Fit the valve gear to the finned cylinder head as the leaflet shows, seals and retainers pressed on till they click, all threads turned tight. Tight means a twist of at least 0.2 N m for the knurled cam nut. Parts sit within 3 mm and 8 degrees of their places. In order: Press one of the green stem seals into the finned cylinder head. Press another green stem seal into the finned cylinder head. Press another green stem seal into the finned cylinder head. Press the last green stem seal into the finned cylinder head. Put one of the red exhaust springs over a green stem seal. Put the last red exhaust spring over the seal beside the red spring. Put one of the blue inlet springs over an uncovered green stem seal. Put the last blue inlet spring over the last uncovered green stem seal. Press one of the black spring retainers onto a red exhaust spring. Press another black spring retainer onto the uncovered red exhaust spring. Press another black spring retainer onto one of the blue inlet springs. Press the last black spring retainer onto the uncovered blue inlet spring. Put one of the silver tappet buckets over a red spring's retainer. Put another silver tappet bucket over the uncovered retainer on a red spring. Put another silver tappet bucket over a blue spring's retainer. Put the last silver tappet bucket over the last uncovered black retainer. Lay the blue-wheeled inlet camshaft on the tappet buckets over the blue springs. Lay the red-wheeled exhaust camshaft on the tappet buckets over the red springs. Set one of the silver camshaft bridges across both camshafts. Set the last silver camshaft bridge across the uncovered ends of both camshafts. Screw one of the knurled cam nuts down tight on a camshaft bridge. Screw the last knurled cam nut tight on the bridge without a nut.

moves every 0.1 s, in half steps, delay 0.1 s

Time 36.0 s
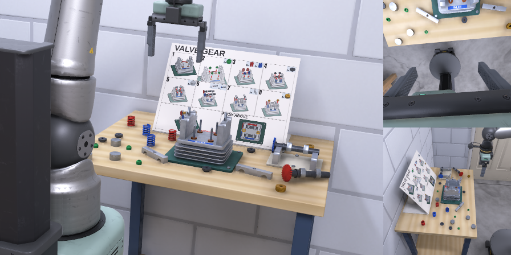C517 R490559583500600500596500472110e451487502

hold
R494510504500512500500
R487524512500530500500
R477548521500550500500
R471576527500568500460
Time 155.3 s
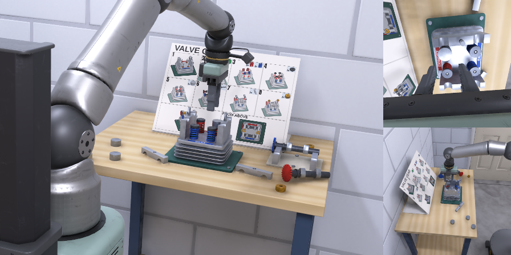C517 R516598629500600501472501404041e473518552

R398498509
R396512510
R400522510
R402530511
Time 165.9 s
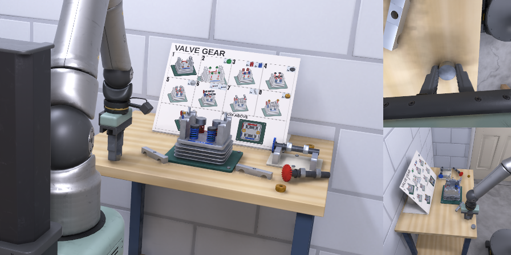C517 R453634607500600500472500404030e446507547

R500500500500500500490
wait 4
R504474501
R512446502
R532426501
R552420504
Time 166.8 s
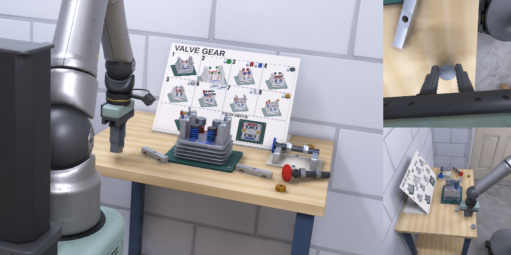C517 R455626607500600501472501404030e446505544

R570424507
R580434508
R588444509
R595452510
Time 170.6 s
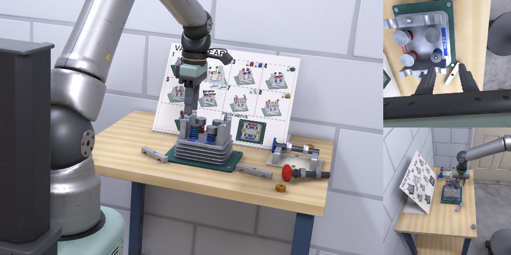C517 R499599611500600500472500404041e462502537

R394528486
R394532486499500502500
R396534487
R396534487
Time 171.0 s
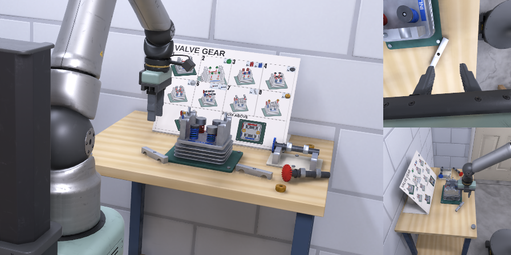C517 R476605608500600500472500404045e453499534

R398536488
R398540488
R400544488
R404544490
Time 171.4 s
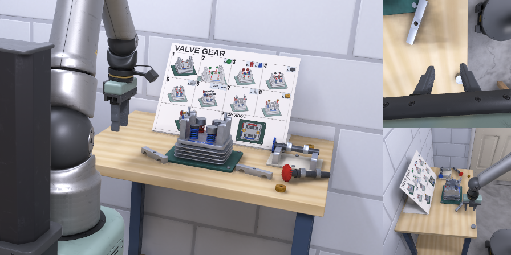C517 R453614605500600500472500404045e445498535

R422538490
R447532493
R474518497
hold
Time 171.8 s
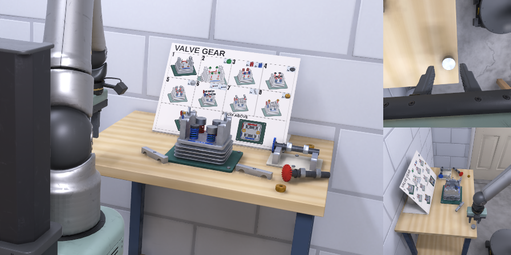C517 R436622603500600500472500404045e438500538

hold
hold
R500518500e507506511
R500536500
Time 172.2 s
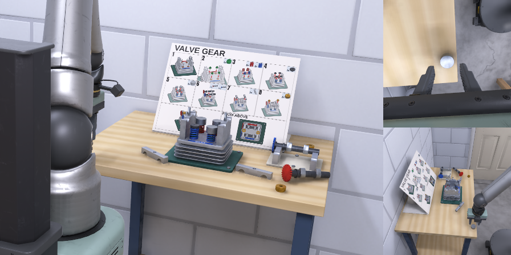C517 R435623603500600500472500404045e437501538

R500544500
R500542500
R500532500
R500518500
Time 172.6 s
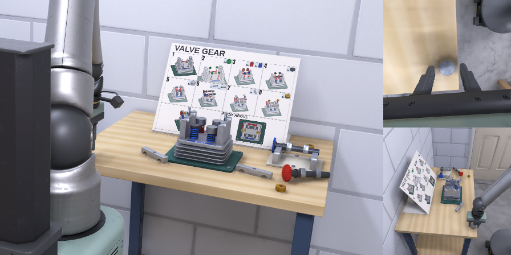C517 R435631603500600500472500404045e438504543

R500508500
hold
hold
R500500500500500500460
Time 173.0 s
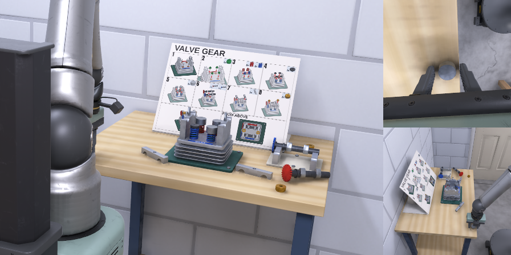C517 R435634603500600500472500404045e437506545

R500500500500500500460
R500500500500500500467
hold
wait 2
R518480503
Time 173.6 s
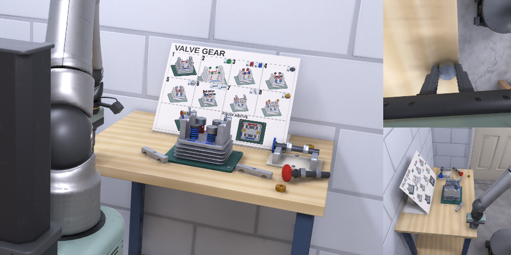C517 R435634603500600500472500404030e437506545

R538460508
R562448512
R578444514
R588442516
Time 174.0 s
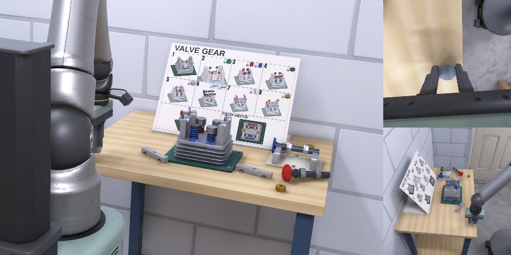C517 R443627604500600500472500404030e441503542

R590444516
R591446519
R591446519
R592448517
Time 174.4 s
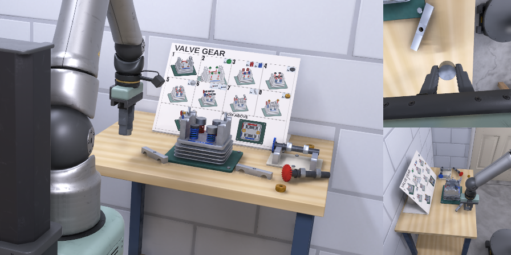C517 R462614608500600500472500404030e449500538

R592450517
R592452517
R594452518
R596456518
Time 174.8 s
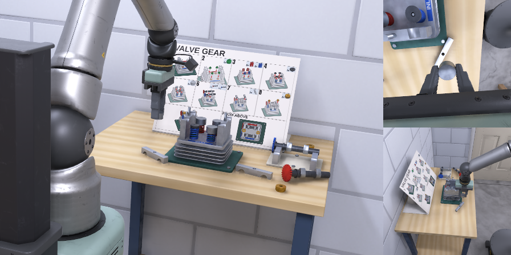C517 R483603612500600500472500404030e456501537

R594466518
R575500515
R553536511
R528552506
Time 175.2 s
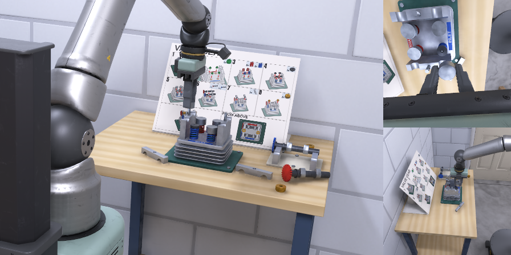C517 R502597615499600500472500404030e464505540

R510550502
R500532500
hold
hold
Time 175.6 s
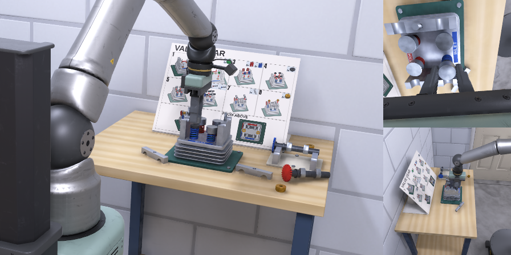C517 R506607616500600500472500404030e467509545

hold
R500504500
R500508500
R500514500e508504501
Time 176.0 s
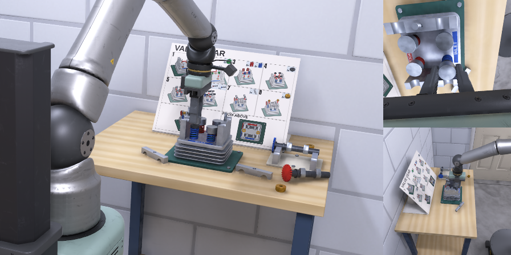C517 R506607616500600500472500404030e467509545

R500518500
R501520498
R498518499
R498516499
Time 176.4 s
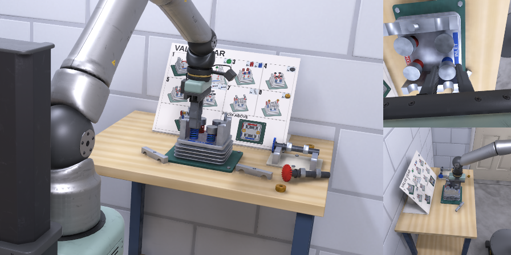C517 R506610616500600500472500404030e468510545

hold
R498514499
hold
hold
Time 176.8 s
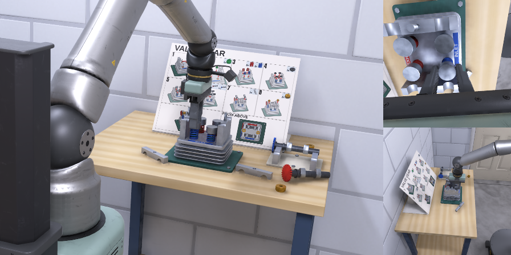C517 R506611616500600500472500404030e468510546

R500500500500500500510
R500500500500500500507
R500496500
R500476500
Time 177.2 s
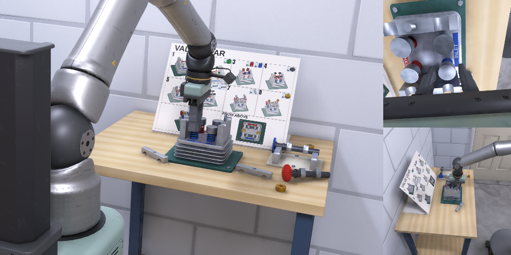C517 R506612616500600500472500404037e468510546

R500460500
R500466500
R500482500
hold
